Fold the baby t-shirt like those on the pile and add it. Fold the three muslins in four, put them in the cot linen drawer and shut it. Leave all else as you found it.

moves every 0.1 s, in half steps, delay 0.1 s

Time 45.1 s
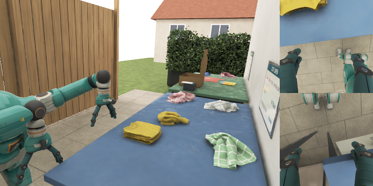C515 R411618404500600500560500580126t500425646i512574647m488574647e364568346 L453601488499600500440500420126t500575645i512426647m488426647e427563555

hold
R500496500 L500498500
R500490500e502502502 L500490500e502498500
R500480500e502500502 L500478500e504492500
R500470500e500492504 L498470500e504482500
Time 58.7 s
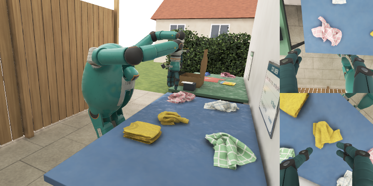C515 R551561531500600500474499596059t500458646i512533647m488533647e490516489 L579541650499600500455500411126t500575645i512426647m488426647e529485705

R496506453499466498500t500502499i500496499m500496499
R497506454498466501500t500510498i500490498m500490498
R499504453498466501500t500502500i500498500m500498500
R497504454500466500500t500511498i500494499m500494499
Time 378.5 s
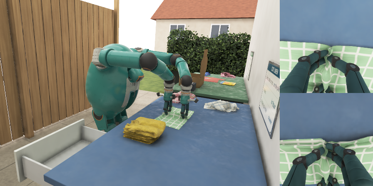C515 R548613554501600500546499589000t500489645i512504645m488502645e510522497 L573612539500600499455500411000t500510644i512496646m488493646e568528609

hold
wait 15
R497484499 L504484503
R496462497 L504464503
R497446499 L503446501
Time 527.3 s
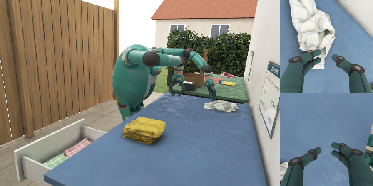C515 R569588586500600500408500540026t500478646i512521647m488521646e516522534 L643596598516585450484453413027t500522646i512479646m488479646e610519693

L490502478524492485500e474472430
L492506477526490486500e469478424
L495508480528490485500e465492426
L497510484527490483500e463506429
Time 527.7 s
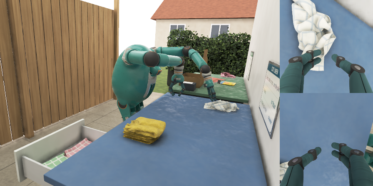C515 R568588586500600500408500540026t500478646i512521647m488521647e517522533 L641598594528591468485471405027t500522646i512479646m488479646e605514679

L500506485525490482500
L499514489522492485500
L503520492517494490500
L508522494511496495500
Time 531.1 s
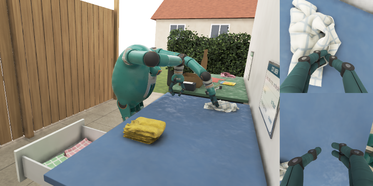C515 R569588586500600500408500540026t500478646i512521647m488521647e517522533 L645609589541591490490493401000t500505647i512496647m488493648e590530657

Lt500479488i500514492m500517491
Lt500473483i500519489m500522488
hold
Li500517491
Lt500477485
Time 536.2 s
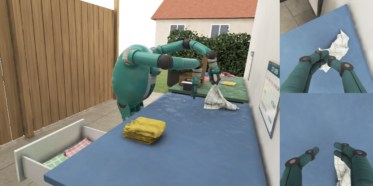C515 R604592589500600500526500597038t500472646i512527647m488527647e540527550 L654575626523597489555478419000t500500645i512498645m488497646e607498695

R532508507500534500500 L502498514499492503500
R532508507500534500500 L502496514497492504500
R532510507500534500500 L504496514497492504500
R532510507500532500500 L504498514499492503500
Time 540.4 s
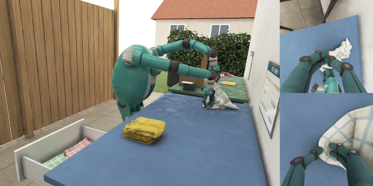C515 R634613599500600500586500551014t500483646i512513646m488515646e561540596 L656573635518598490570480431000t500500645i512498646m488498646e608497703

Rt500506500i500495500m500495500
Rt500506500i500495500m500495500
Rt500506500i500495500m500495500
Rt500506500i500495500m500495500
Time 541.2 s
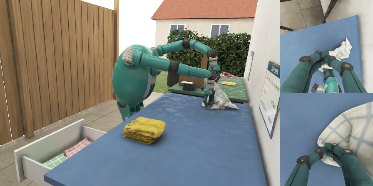C515 R634613599500600500586500551000t500494646i512503647m488506647e561540595 L656573635518598490570480431000t500500645i512498646m488498646e608497703

Rt500508496i500494497m500494497
Rt500518490i500487493m500486493
R500506500t500525484i500481489m500480489
R500500500t500525485i500481490m500480490
R497490499i500482490m500480490
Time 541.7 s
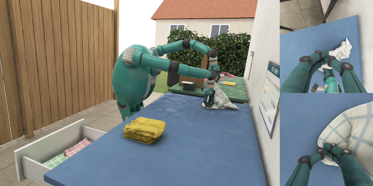C515 R634613599500600500586500551000t500498645i512499646m488503646e561540595 L656573635518598490570480431000t500500645i512498646m488498646e608497703

R496476497t500519488m500487493
R492468493500506500500
R486466489500514500500e491478451
R484470485500518500500e490478450
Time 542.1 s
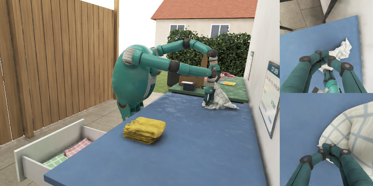C515 R633609598500600500587500549000t500503643i512497645m488496643e560538589 L657573635518598490570480432000t500500645i512498646m488498646e608497703

R486474489500514500500
R488486492501510502500
Rt500492503i500507502m500508503
hold
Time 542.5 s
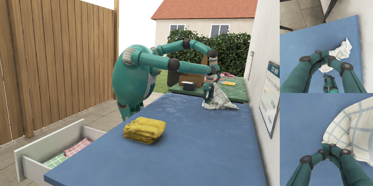C515 R630603595500600500592500539000t500503643i512497645m488496644e558534579 L656573635518598490570480431000t500500645i512498646m488498646e608497703

hold
Rt500493502i500505501
R500500500m500506503
Ri500505502m500507503
Rt500493502i500505502
hold
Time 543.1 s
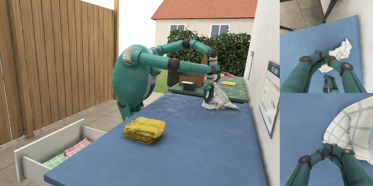C515 R630603596500600500592500539000t500500642i512500645m488498644e558534580 L656573635518598490570480431000t500500645i512498646m488498646e608497703

Rt500493502
Rt500493502
hold
Rt500494502
Rt500494501i500506502
Rm500508503
Rt500493501
R503502501500508500500t500489502i500512503m500513504
R506502504500518500500t500477504i500521505m500526506
R506502504500524500500t500470504i500535505m500532506
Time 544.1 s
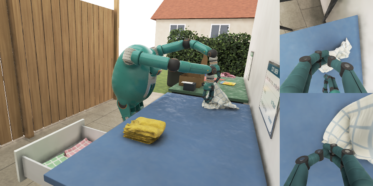C515 R631603596500600500594500533000t500495641i512505646m488501644e558534581 L656573635518598490570480431000t500500645i512498646m488498646e608497703

R506502504500526500500t500468503i500527502m500535504
R506504504500526500500i500518499
R506506504500526500500t500491500m500510499
R505506502500528500500t500498500i500503499m500503499
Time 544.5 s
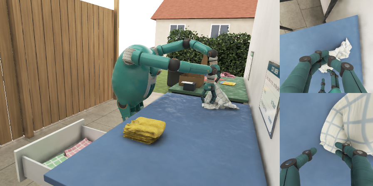C515 R632604597500600500599500514053t500464644i512533648m488534648e559535584 L656573635518598490570480431000t500500645i512498646m488498646e608497703

R505504502500526500500t500501500m500500499
R505504502500526500500t500502501i500499500m500499500
R505506502500526500500t500502501i500499500m500498500
R504508500500526500500
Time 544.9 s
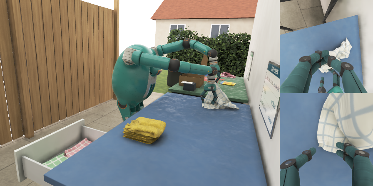C515 R633605597500600500600500493051t500465645i512533647m488534648e560536588 L656573635518598490570480431000t500500645i512498646m488498646e608497703

R504508500500526500500t500501500m500499499
R503508501500526500500t500501500m500499499
R504508503500526500500i500499499
R503510501500520500500
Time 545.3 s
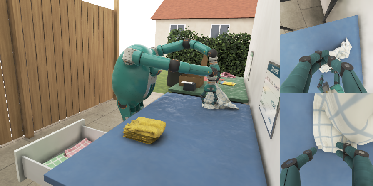C515 R634607597500600500596500473049t500466645i512533647m488532647e561537591 L656573635518598490570480431000t500500645i512498646m488498646e608497703

R500512500499512498500t500501501m500499500
R500516500500506500500
R499518498500502500500t500501500
R501518502
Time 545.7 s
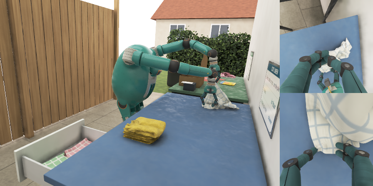C515 R634610598500600500595500468048t500467646i512532646m488532647e561538592 L656573635518598490570480431000t500500645i512498646m488498646e608497703

R499516498
R500514500
R500514500
R501510502
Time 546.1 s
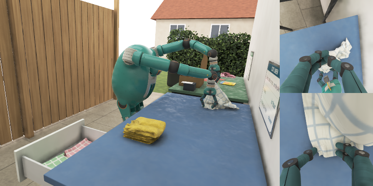C515 R634613597500600500595500468047t500467645i512532646m488531646e561540595 L656573635518598490570480431000t500500645i512498646m488498646e608497703

hold
hold
hold
Rt500501500i500499500m500499500
Rt500505500i500495500m500496500
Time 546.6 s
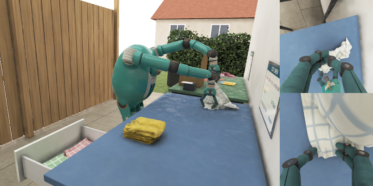C515 R634613597500600500595500468047t500467645i512532646m488531646e561540596 L656573635518598490570480431000t500500645i512498646m488498646e608497702

hold
R500506500i500495500m500496500
Rt500504500i500495500m500496500
Rt500504500i500495500m500496500
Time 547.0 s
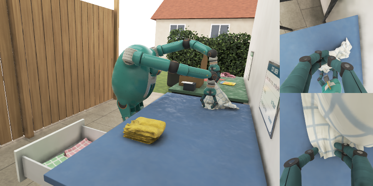C515 R634613597500600500595500468039t500471645i512526646m488527646e561540596 L656573635518598490570480431000t500500645i512498646m488498646e608497703

Rt500504500m500496500
Rt500504500i500496500m500496500
Rt500504500i500496500m500496500
Rt500504500i500496500
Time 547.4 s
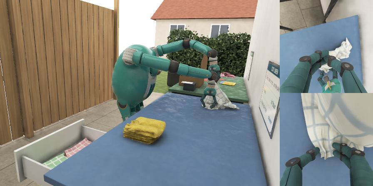C515 R634613597500600500595500468031t500475645i512522646m488524646e561540596 L656573635518598490570480431000t500500645i512498646m488498646e608497703

Rt500504500i500496500m500496500
Rt500504500i500496500
Rt500504501i500496501m500497501
Rt500504501i500496501m500497501
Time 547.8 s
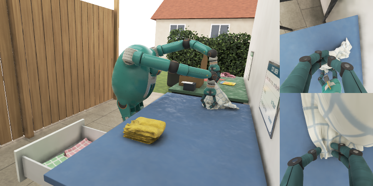C515 R634613597500600500595500468023t500479645i512518646m488520646e561540596 L656573635518598490570480431000t500500645i512498646m488498646e608497703

Rt500504500i500495500m500496500
Rt500505500i500494500m500495500
Rt500505500i500494500m500495500
Rt500504500i500495500m500496500
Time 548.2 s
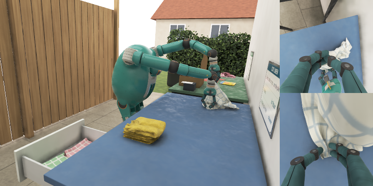C515 R634613597500600500595500468011t500485645i512512647m488515646e561540596 L656573635518598490570480432000t500500645i512498646m488498646e608497703

Rt500505500i500494500m500495500
Rt500505500i500494500m500495500
Ri500494500
Rt500505500i500494499m500495500
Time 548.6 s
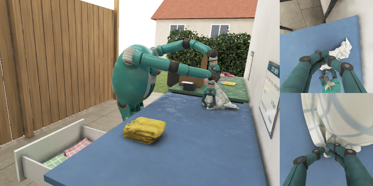C515 R634613597500600500595500468003t500489645i512507647m488510647e561540596 L656573635518598490570480431000t500500645i512498646m488498646e608497703

Rt500505500i500494500m500495500
Rt500503500m500495500
Rt500499500m500494500
Rm500494499
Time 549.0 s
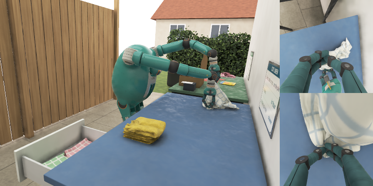C515 R634613597500600500595500468000t500490646i512503648m488506647e561539596 L656573635518598490570480431000t500500645i512498646m488498646e608497703

Rm500493499
Rt500509496i500493496m500495497
Rt500518492i500487493m500489494
Rt500526486i500481489m500483490
Rt500526486m500482490
hold
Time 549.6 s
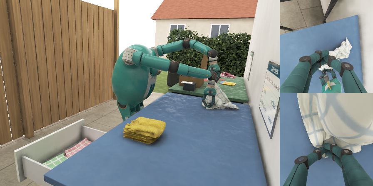C515 R634613597500600500595500468000t500491646i512500646m488505647e561540596 L656573635518598490570480431000t500500645i512498646m488498646e608497703

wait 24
R500502500
R499498498
R499490498
R496482497
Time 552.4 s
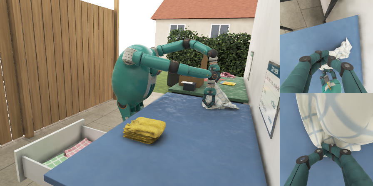C515 R634612597500600500595500468000t500496644i512497645m488504646e561539594 L657573635518598490570480431000t500500645i512498646m488498646e608497703

R495476498500502500500
R492476497
R489476496500504500500e493482461
R486476493
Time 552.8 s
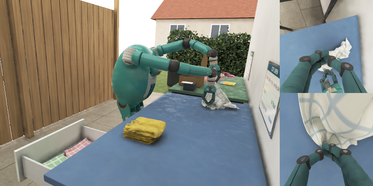C515 R633607597500600500594500466000t500497644i512497645m488503646e560538588 L656573635518598490570480432000t500500645i512498646m488498646e608497703

R486478493501502502500
R489484496503502501500
R495492498
hold
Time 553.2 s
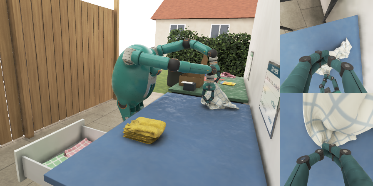C515 R630603595500600500593500464000t500497644i512497645m488503646e558534580 L656573635518598490570480431000t500500645i512498646m488498646e608497703

hold
hold
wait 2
R497494493 L499500498500498500500
R492486484499502498500 L498500496
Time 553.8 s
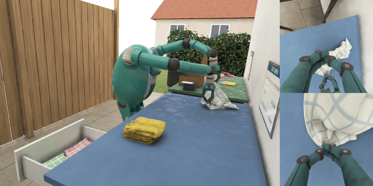C515 R630602595500600500594500465000t500497644i512497645m488503646e558534579 L656573635518598490570480432000t500500645i512498646m488498646e608497702

R486476474498502496500 L496498495500496500500
R480470467496502495500 L495498494
R481464465496502495500 L495496494498496501500
R482462466498502496500 L495494494498496501500
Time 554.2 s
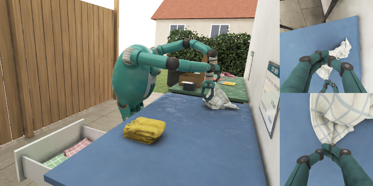C515 R627597589503600498593496463000t500497644i512497645m488503646e554532571 L656572634518598490572480433000t500500645i512498646m488498646e608496702

R483460468498502496500 L493490494498496501500
R483460468498502496500 L492490493500496500500
R483458468498502496500 L492488493500494500500
R484456470498502496500 L492488493498494501500
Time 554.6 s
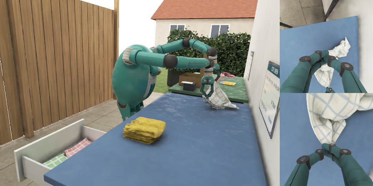C515 R623588582506600497592493462000t500497644i512497645m488503646e549527562 L654570632518598490574480436000t500500645i512498646m488498646e607495701

R487454473497502495500 L492486493498496501500
R487452473497502495500e478468473 L492484493498494501500
R487450473497502495500 L492480493498494501500
R487446473497502495500 L489474492497494499500
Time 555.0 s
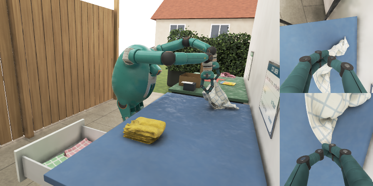C515 R620576575511599494591488461000t500497644i512497645m488503646e543520554 L652566630518598490577479440000t500500645i512498646m488498646e606493700

R487444473497500495500 L489464492497492499500
R490442474495500494500 L489460492497492499500
R493440475495502494500 L489458492497492499500
R491438476497502495500 L489454492497492499500
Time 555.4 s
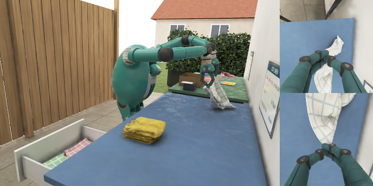C515 R618565570515598491590482461000t500497644i512497645m488503646e540515550 L650559629520597489580477444000t500500645i512498646m488498646e605489701

R492438477497502495500 L489450492497494499500
R491436480497502493500 L490450493497494499500
R492438484497502495500e484466494 L491450495497492499500e484472494
R493438485497502495500e487464500 L494450496
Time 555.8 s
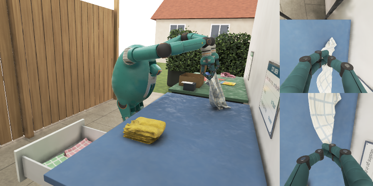C515 R616549564520597489588477459000t500497644i512497645m488503646e535507548 L648547627521597488583476450000t500500645i512498646m488498646e602483700

R494438487 L493448494499494498500
R492440488499500498500 L493448494499494498500
R493440490499500498500 L494448496499496498500
R495436489500502496500 L495444498496496497500
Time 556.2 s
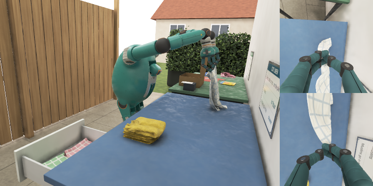C515 R615538562522597488588475459000t500497644i512497645m488503646e534502548 L647537626522597488584475452000t500500645i512498646m488498646e599479699

R496434491 L495438498496494497500
R494438492499500498500 L495438498499494498500
R495436494498500496500 L496438497499496498500
R497438493 L496438497499496498500
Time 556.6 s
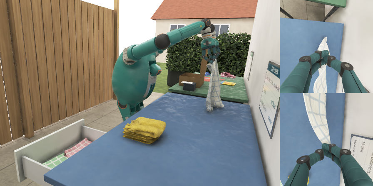C515 R614523560525596488587472459000t500497644i512497645m488503646e533496550 L646523626525596488585472456000t500500644i512498646m488498646e596474698

R498448496 L496448497499496498500
R497464499499500498500 L497464499499498498500
R500482500 L500480500499498498500
hold
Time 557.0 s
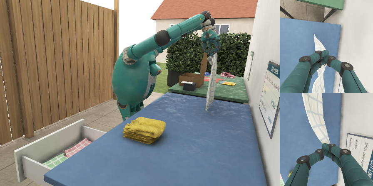C515 R614513559526596487586471458000t500497644i512497645m488503646e533491553 L645513625526596487586471458000t500500644i512498646m488498646e593471696

hold
hold
E499499
E499485
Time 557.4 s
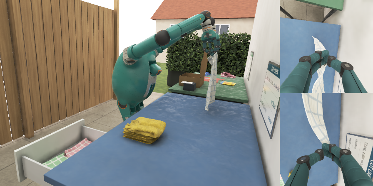C515 R614513559526596487586471458000t500497644i512497645m488503646e533491553 L645513625526596487586471458000t500500644i512498646m488498646e593471696

E500462
R500500500 E500442
E500441
E500459
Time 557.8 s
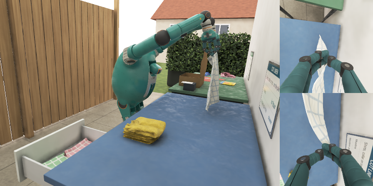C515 R614513559526596487586471458000t500497644i512497645m488503646e533491553 L645513625526596487586471458000t500500644i512498646m488498646e593471696

hold
hold
hold
hold
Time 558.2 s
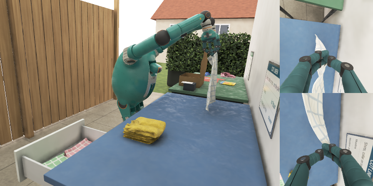C515 R614513559526596487586471458000t500497644i512497645m488503646e533491553 L645513625526596487586471458000t500500644i512498646m488498646e593471696

hold
hold
hold
hold
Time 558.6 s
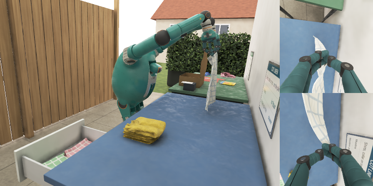C515 R614513559526596487586471458000t500497644i512497645m488503646e533491553 L645513625526596487586471458000t500500644i512498646m488498646e593471696

hold
hold
hold
hold
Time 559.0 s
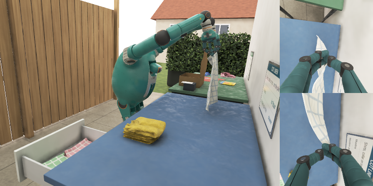C515 R614513559526596487586471458000t500497644i512497645m488503646e533491553 L645513625526596487586471458000t500500644i512498646m488498646e593471696

hold
hold
hold
hold
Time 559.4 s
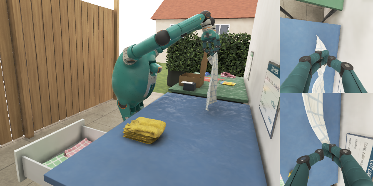C515 R614513559526596487586471458000t500497644i512497645m488503646e533491553 L645513625526596487586471458000t500500644i512498646m488498646e593471696

hold
hold
hold
hold
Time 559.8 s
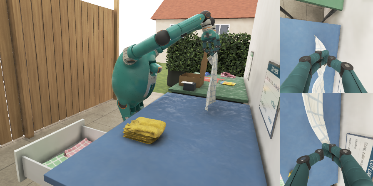C515 R614513559526596487586471458000t500497644i512497645m488503646e533491553 L645513625526596487586471458000t500500644i512498646m488498646e593471696

hold
hold
hold
hold
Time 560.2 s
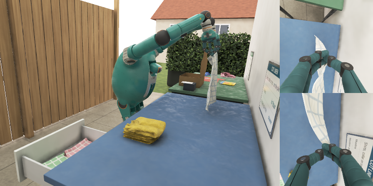C515 R614513559526596487586471458000t500497644i512497645m488503646e533491553 L645513625526596487586471458000t500500644i512498646m488498646e593471696

hold
hold
hold
hold
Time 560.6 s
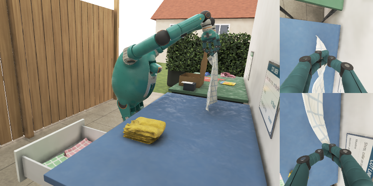C515 R614513559526596487586471458000t500497644i512497645m488503646e533491553 L645513625526596487586471458000t500500644i512498646m488498646e593471696

hold
R515500491499500498500 L515500495499500498500
R531500481497500495500 L534500488497500495500
R542504476496500491500 L547502482496500491500
